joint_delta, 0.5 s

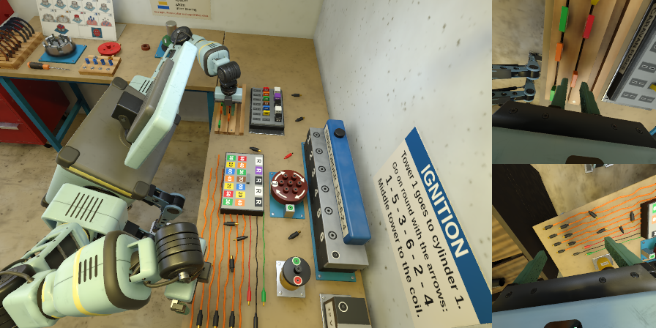R joints 21 132 40 91 133 -105 27, 440 -373 268, 0 0 -100, 0 100 0, 110. L joints 28 105 24 130 111 -92 -37, 366 376 65, 1 0 -100, 99 15 1, 24. Torso joints 270. Base. Camera 543 -495 912, -5 58 -81, 98 17 6

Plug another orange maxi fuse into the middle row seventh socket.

L493495493504489507499500 B500500500
